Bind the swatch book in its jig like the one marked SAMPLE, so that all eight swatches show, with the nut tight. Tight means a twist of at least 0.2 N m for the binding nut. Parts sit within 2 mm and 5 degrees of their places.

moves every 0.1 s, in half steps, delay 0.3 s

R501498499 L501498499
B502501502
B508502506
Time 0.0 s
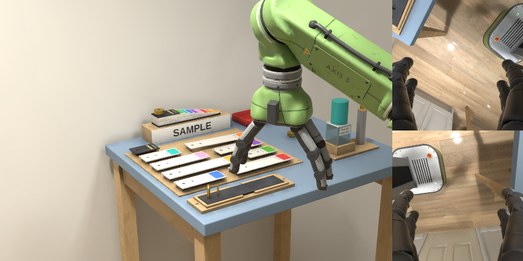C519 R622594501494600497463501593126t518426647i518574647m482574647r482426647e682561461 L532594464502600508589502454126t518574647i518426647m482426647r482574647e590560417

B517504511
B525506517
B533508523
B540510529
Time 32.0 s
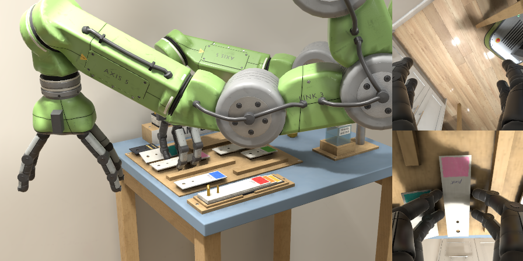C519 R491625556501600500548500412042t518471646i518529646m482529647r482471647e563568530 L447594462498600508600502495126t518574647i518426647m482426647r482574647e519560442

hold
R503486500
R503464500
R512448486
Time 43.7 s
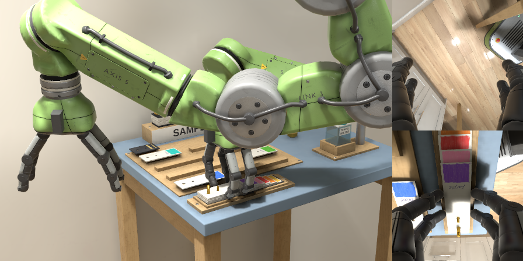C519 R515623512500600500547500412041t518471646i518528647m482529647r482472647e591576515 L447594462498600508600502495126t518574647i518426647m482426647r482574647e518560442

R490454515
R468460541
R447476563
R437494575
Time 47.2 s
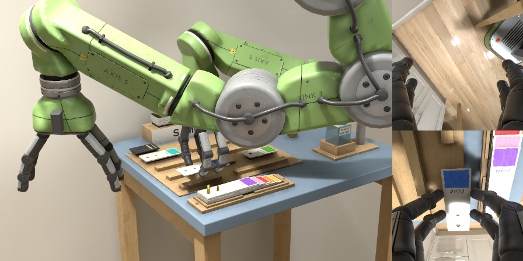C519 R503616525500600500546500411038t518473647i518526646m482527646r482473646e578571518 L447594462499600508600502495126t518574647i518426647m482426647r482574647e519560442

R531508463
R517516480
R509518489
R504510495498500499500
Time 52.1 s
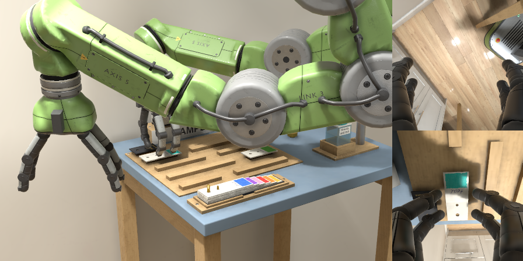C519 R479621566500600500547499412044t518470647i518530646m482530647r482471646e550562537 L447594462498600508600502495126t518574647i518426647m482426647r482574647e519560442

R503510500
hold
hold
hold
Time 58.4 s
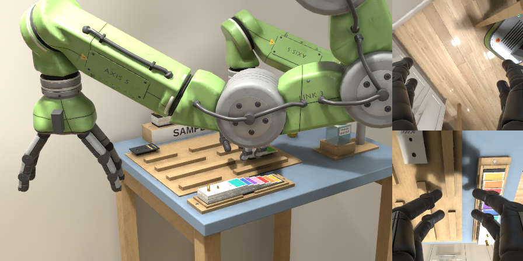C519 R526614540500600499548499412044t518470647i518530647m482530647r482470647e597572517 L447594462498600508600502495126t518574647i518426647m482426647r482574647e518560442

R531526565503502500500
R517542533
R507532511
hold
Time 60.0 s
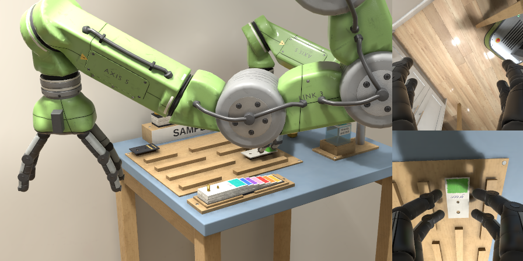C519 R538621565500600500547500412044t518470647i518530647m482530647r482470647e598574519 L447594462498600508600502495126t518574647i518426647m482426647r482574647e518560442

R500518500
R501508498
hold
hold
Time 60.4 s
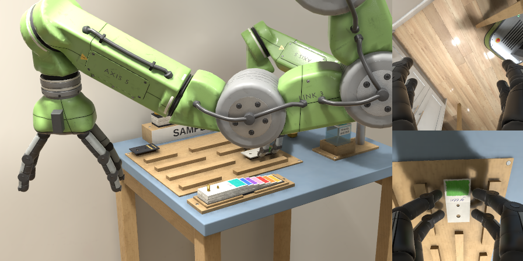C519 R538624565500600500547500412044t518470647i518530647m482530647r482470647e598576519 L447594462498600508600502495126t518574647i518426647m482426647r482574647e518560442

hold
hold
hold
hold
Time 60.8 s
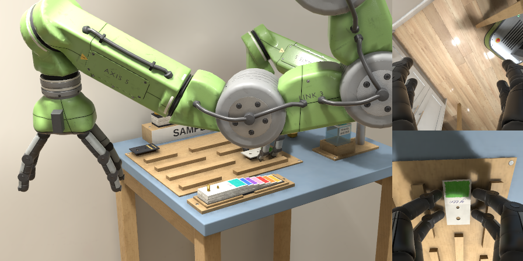C519 R538625565500600500547500412043t518471647i518530647m482529647r482471647e598576519 L447594462498600508600502495126t518574647i518426647m482426647r482574647e518560442

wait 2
Rt500502500i500499500m500499500r500501500
Ri500497499m500497499r500503499
Rt500502500i500498500m500497500r500502500
Rt500502500i500497500m500497500r500502500
Ri500498500m500498500r500502500
Rt500502500i500498500m500498500
Ri500498500r500503500
Rm500498500
R501486498t500502499
R501464498m500497499
R494450485r500501499
R482446462i500497499
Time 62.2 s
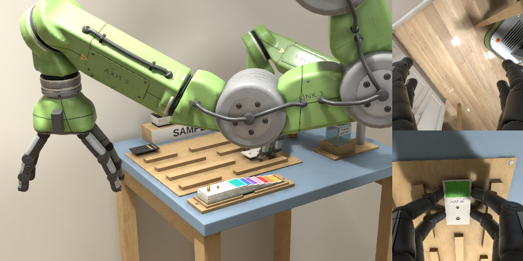C519 R538625565500600500547500412038t518473647i518527647m482527647r482473647e598576519 L447594462498600508600502495126t518574647i518426647m482426647r482574647e518560442

R470460436
R460480414m500498500r500502500
R455494405i500498500
R453498400
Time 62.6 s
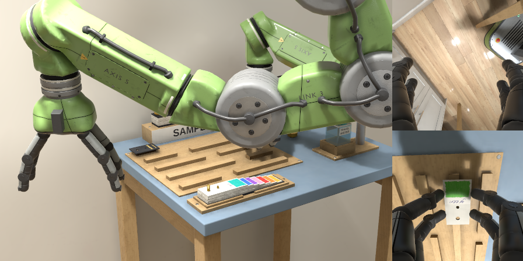C519 R536616561500600500547500412038t518473646i518527647m482526646r482473646e598572519 L447594462498600508600502495126t518574647i518426647m482426647r482574647e518560442

R453500400
R453498400e474500497
R455498402e468498494
R455498402
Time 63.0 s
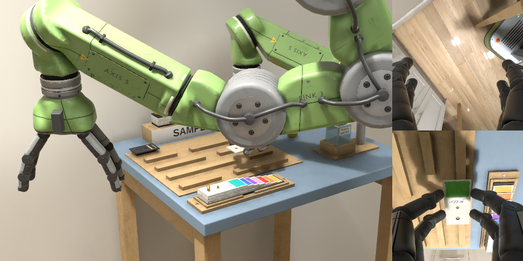C519 R527614542500600501547501412038t518473646i518527647m482527647r482473646e596573518 L447594462498600508600502495126t518574647i518426647m482426647r482574647e518560442

R458500410
R465500426
R476506448
R488518471
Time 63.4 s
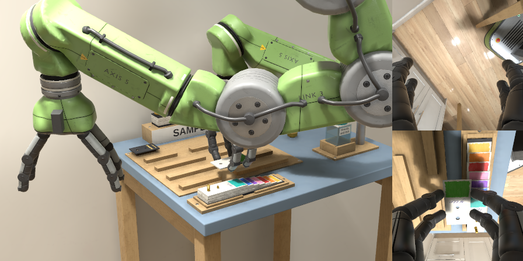C519 R518614524501600501547500412038t518473646i518527647m482527647r482473646e590573516 L447594462498600508600502495126t518574647i518426647m482426647r482574647e518560442

R496518486
R500510494
hold
hold
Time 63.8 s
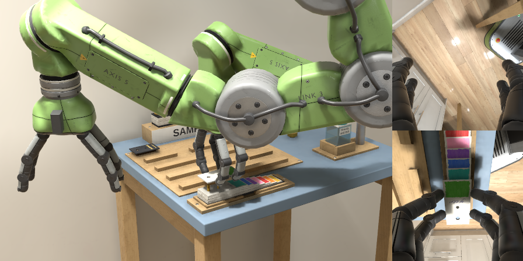C519 R510615510501600501547500412038t518473646i518527647m482527647r482473646e584574514 L447594462498600508600502495126t518574647i518426647m482426647r482574647e518560442

hold
R504500501500496500500
R504502501
R503506500
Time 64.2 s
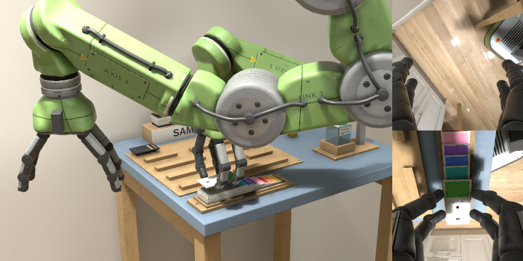C519 R510617509500600500547500412038t518473646i518527647m482527647r482473646e584575514 L447594462498600508600502495126t518574647i518426647m482426647r482574647e518560442

R503510500
R503516500
R503518500
R502512501
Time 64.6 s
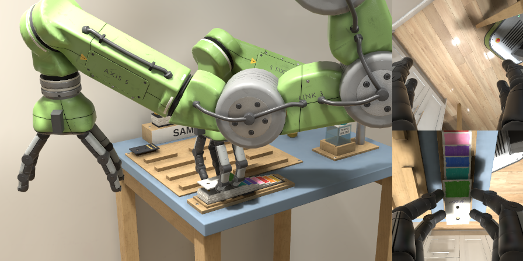C519 R510618509500600500549500413038t518473646i518527647m482527647r482473646e584575514 L447594462498600508600502495126t518574647i518426647m482426647r482574647e518560442

hold
hold
hold
Rt500501500
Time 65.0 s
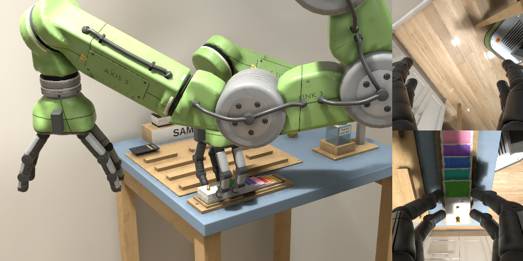C519 R510621509500600500549500413038t518473646i518527647m482527647r482473646e585577514 L447594462498600508600502495126t518574647i518426647m482426647r482574647e518560442

Ri500499500m500499500r500501500
R503498500t500499500i500501500m500501500r500499500
Rt500499500
Rt500498500i500502500m500502500r500498500
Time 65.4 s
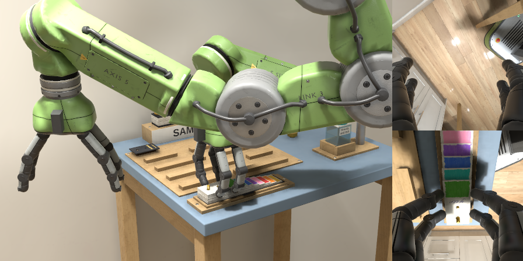C519 R510621509500600500549500413038t518473646i518527647m482527647r482473646e585577514 L447594462498600508600502495126t518574647i518426647m482426647r482574647e518560442

Rt500498500i500502500m500502500r500498500
Ri500502500m500502500
hold
R502496501
R500480503
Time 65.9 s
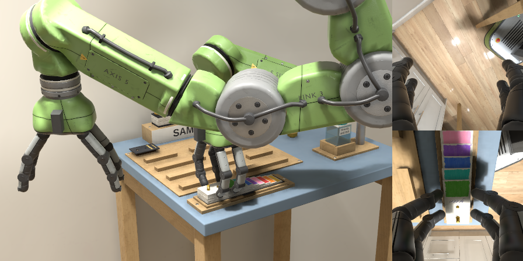C519 R510621509500600500549500413043t518471647i518529647m482529647r482471647e585577514 L447594462498600508600502495126t518574647i518426647m482426647r482574647e518560442

R498462509
R482464534
R463476563
R449488583
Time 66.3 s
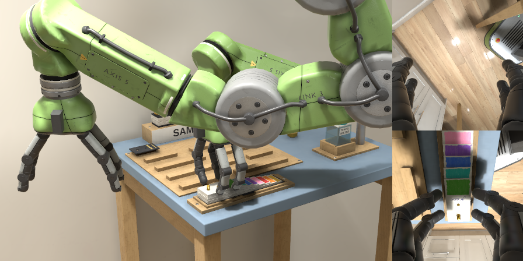C519 R510619510500600500549500413044t518470647i518530647m482530647r482470647e584576514 L447594462498600508600502495126t518574647i518426647m482426647r482574647e518560442

R445496590
R446500593
R447498591
R447498591
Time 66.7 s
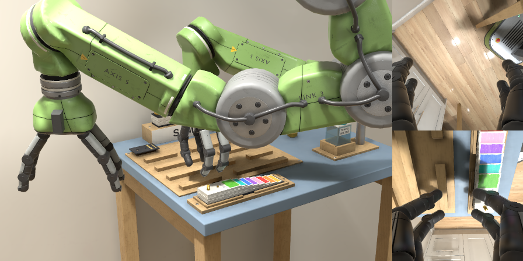C519 R501614523501600499549499413044t518470647i518530647m482530647r482470647e577572517 L447594462498600508600502495126t518574647i518426647m482426647r482574647e518560442

R445498590
R445498590502502501500
R445498590
R444500591
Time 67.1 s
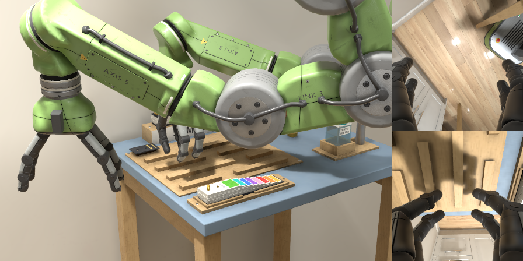C519 R490614543501600499549499413044t518470647i518530647m482530647r482470647e564569524 L447594462498600508600502495126t518574647i518426647m482426647r482574647e519560442

R444500591
R448502587
R453508581502502504500
R469524555
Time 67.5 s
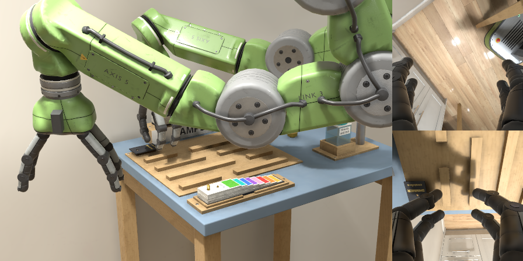C519 R478614562502600499548498412044t518470647i518530647m482530647r482470647e550562534 L447594462498600508600502495126t518574647i518426647m482426647r482574647e519560442

R485536527
R496530507
hold
R503502497
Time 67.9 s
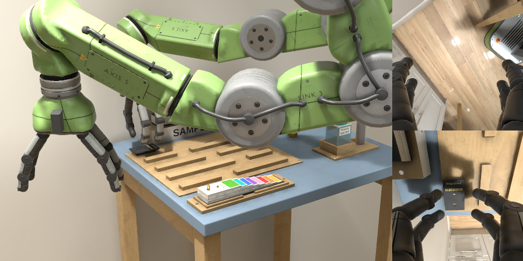C519 R469617576502600499548498412044t518470647i518530647m482530647r482470647e539553544 L447594462498600508600502495126t518574647i518426647m482426647r482574647e519560442

hold
hold
hold
R502510501
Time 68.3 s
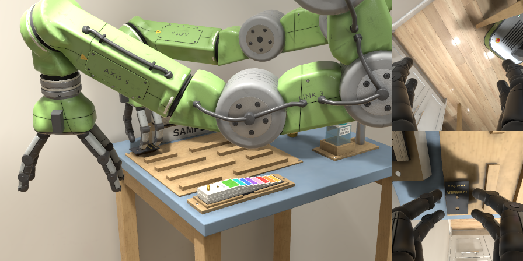C519 R469621577501600500547500412044t518470647i518530647m482530647r482470647e539553545 L447594462498600508600502495126t518574647i518426647m482426647r482574647e519560442

R503520503
R503520503
R503516500
R503508500
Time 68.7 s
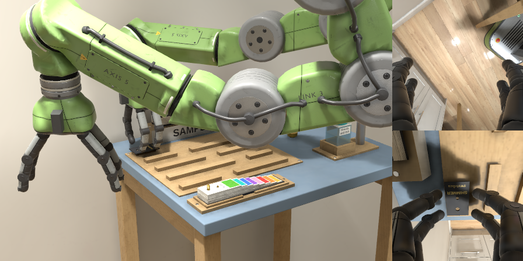C519 R468622577500600500547500412044t518470647i518530647m482530647r482470647e539553545 L447594462498600508600502495126t518574647i518426647m482426647r482574647e519560442

hold
hold
R503498500
Rt500503500i500497500m500497500r500503500
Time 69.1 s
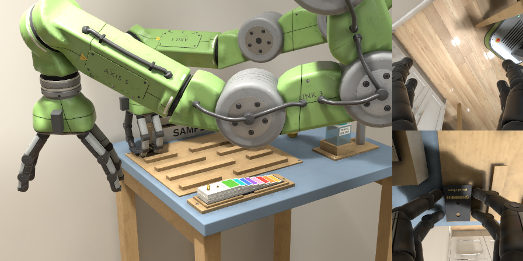C519 R468626577501600500547500412044t518470647i518530647m482530647r482470647e538554545 L447594462498600508600502495126t518574647i518426647m482426647r482574647e519560442

Rt500502499i500497499m500496499
Ri500497499
Rt500500501i500499500m500499500r500501500
Rt500501501i500498500m500498500r500502500
Rt500502500
R503494500m500497499r500503499
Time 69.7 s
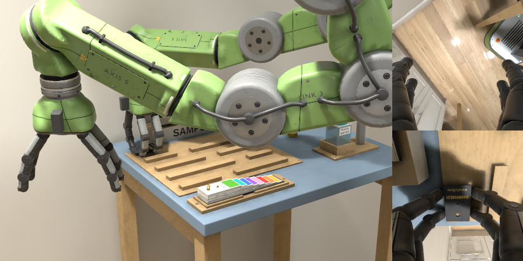C519 R468626577500600500547500412039t518472646i518527646m482527646r482472647e538554545 L447594462498600508600502495126t518574647i518426647m482426647r482574647e519560442

R503476500
R505458497i500498500
R516446477
R530448455r500502500
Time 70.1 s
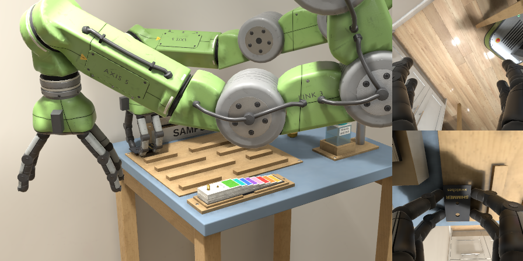C519 R468625577500600500547500412038t518473647i518527646m482527647r482473647e538554545 L447594462498600508600502495126t518574647i518426647m482426647r482574647e519560442

R544466432
R551488417
R556500409m500498500
R556500409i500498499
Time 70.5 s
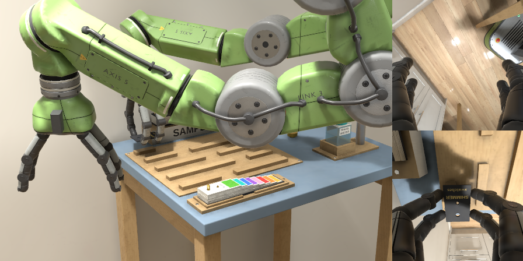C519 R471616573500600500547500412038t518473646i518527647m482526646r482473646e542556542 L447594462499600508600502495126t518574647i518426647m482426647r482574647e519560442

R556500409
R556500409
R556500409
R557500410
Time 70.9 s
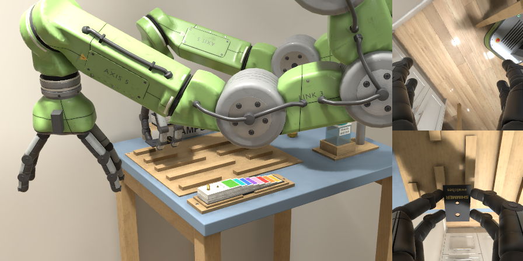C519 R482614555499600501547501412038t518473646i518527647m482527646r482473647e555565531 L447594462499600508600502495126t518574647i518426647m482426647r482574647e519560442

R557500410
R556500409
R555500410
R552502416
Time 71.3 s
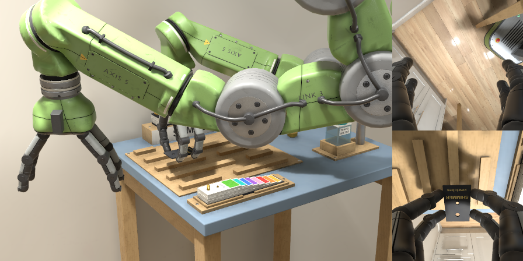C519 R491613538499600501547501412038t518473646i518527646m482526646r482473647e567571522 L447594462499600508600502495126t518574647i518426647m482426647r482574647e519560442

R544502429
R535504446e527496489 Le500502500
R523514467
R514522480
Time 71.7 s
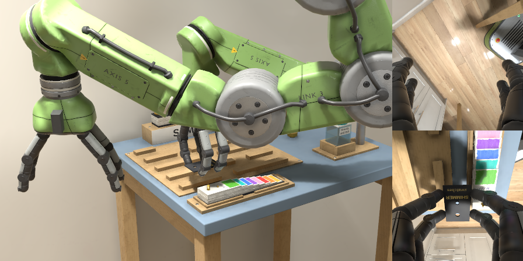C519 R504613517499600501547501412038t518473646i518527646m482526646r482473647e578574516 L447594462499600508600502495126t518574647i518426647m482426647r482574647e518560442

R506518492
hold
hold
R503498500
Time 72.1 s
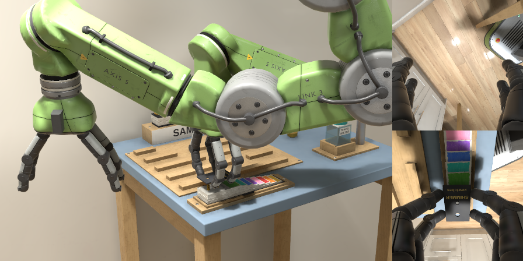C519 R508615509500600500547500412038t518473646i518527646m482526646r482473647e582575514 L447594462498600508600502495126t518574647i518426647m482426647r482574647e518560442

hold
R503500500500498500500
R503504500
R503506500
R501508498
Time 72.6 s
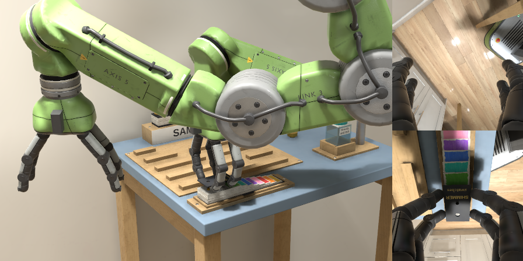C519 R509617508500600500547500412038t518473646i518527646m482526646r482473647e583575514 L447594462498600508600502495126t518574647i518426647m482426647r482574647e518560442

R501512498
R503514500r500503499
R504510501
hold
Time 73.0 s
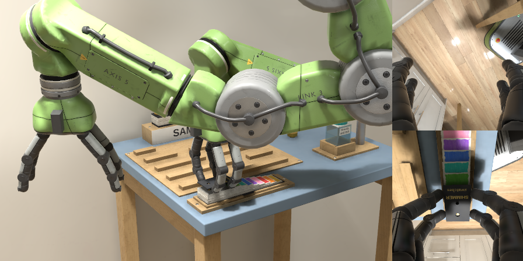C519 R508618508500600500548500412038t518473646i518527646m482526646r482473647e583576514 L447594462498600508600502495126t518574647i518426647m482426647r482574647e518560442

R503500500
Rr500502500
hold
Ri500498500
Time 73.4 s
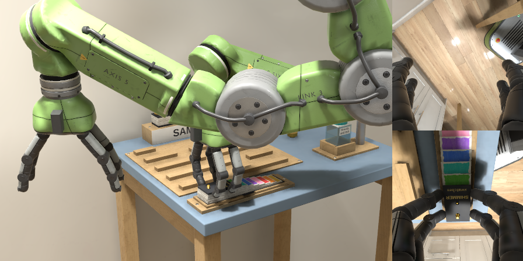C519 R509620508500600500548500412038t518473646i518527646m482527646r482473646e583577514 L447594462498600508600502495126t518574647i518426647m482426647r482574647e518560442

Ri500499500m500499500r500501500
R503498500t500499500i500501500m500501500r500500499
Ri500501500r500499500
Rt500498500i500502500m500502500r500498500
hold
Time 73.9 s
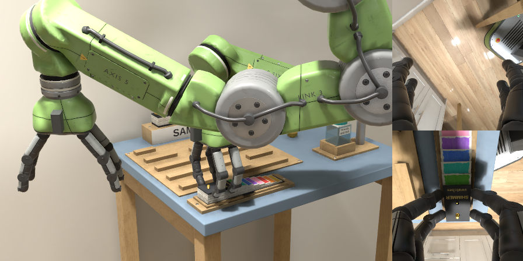C519 R509620508500600500548500412038t518473646i518527646m482527646r482473647e583577514 L447594462498600508600502495126t518574647i518426647m482426647r482574647e518560442

R502498501
R505482507i500501500m500502500
R506462515500498500500r500499500
R511464540500484500500i500501500m500501500
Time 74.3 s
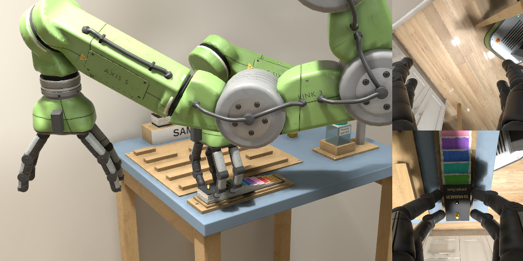C519 R509620508500600500548500412042t518471646i518528646m482528647r482471646e583577514 L447594462498600508600502495126t518574647i518426647m482426647r482574647e518560442

R517478567500466500500
R524490593500452500500
R528496610500446500500
R530500619502446501500
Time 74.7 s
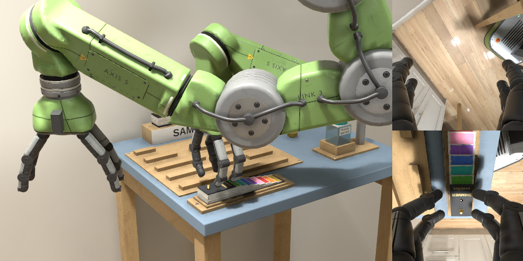C519 R509615512500600500552500415043t518471646i518529646m482530647r482471646e583574515 L447594462499600508600502495126t518574647i518426647m482426647r482574647e518560442

R530500619502446501500
R530500619503444500500
R530500619503444500500
R533498614503444500500
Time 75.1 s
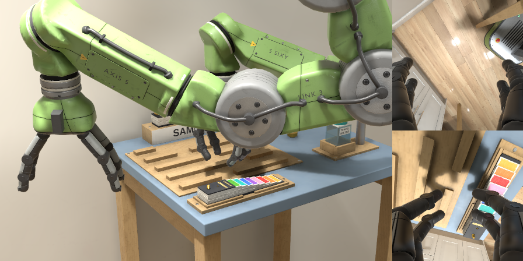C519 R515614534500600499579499439043t518471646i518530646m482530647r482470646e588570519 L447594462498600508600502495126t518574647i518426647m482426647r482574647e518560442

R535498608502444501500
R544500600502446501500
R553498592503446500500
R571498586503448500500e513500516
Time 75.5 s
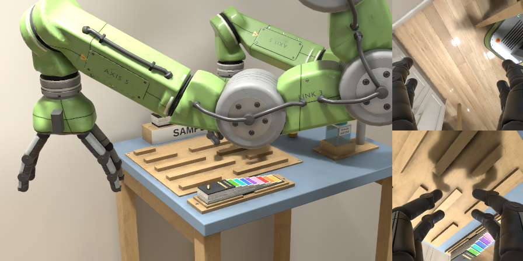C519 R520614556500600499596499471043t518471646i518530646m482530647r482470646e588567523 L447594462498600508600502495126t518574647i518426647m482426647r482574647e518560442

R588498582503450500500e521508512
R603500576503448500500e526508506
R611498567503448500500e527504502
R607502556501448498500e524506502
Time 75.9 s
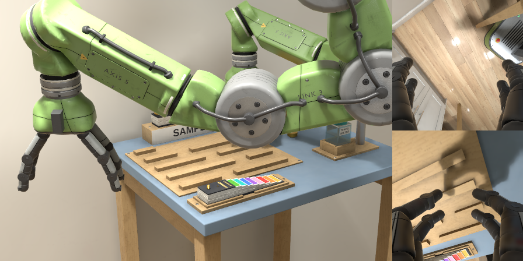C519 R532614578500600499599500515043t518471646i518530646m482530647r482470646e589564528 L447594462498600508600502495126t518574647i518426647m482426647r482574647e518560442

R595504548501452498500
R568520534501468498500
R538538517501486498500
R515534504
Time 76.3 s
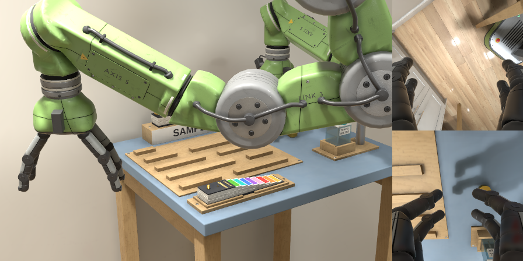C519 R554614593500600499587501550043t518471646i518530646m482530647r482470646e594566529 L447594462498600508600502495126t518574647i518426647m482426647r482574647e518560442

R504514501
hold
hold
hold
